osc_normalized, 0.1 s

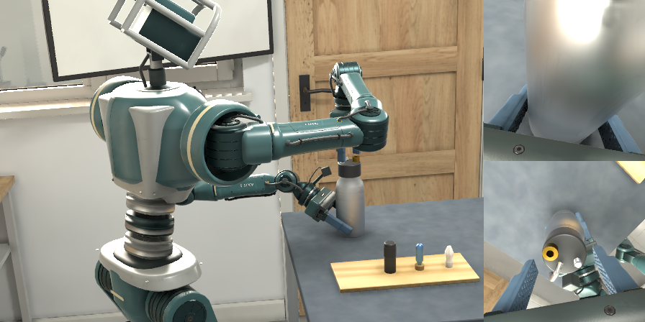R 509 -119 225, 0 -1 -100, -96 -28 0, 70. L 511 -122 27, 40 -77 -49, -89 -46 0, 74. Base. Camera -828 -1469 822, 56 77 -30, 79 -61 -6

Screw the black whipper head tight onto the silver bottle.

[0.001, 0.000, 0.003, 0.000, 0.001, 0.346, -0.27, 0.000, 0.000, 0.000, 0.000, 0.000, 0.000, -0.17, 0.000, 0.000, 0.000]
